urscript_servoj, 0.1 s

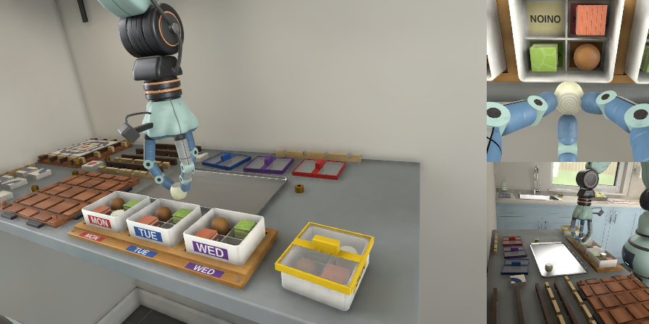R joints -13 13 128 -3 32 -60, 343 83 938, 0 0 -100, 25 97 0, 17, tips 0 -19 147, 17 12 147, -9 5 144. Torso joints 279. Base. Camera 63 -368 1146, 66 67 -34, 68 -73 -11
servoj([-0.2286, 0.2187, 2.2401, -0.0553, 0.5555, -1.0479])
rq_move(224)
set_thumb([0.000, -0.019, 0.147])
set_index([0.017, 0.012, 0.147])
set_middle([-0.009, 0.005, 0.144])
set_torso([0.279])
set_base([0.000, 0.000, 0.0000])

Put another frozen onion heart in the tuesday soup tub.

servoj([-0.1645, 0.1420, 2.3858, -0.0524, 0.4938, -1.1118])
rq_move(251)
set_thumb([0.000, -0.013, 0.144])
set_index([0.011, 0.003, 0.144])
set_middle([-0.008, 0.005, 0.143])
set_base([0.000, 0.000, -0.0001])
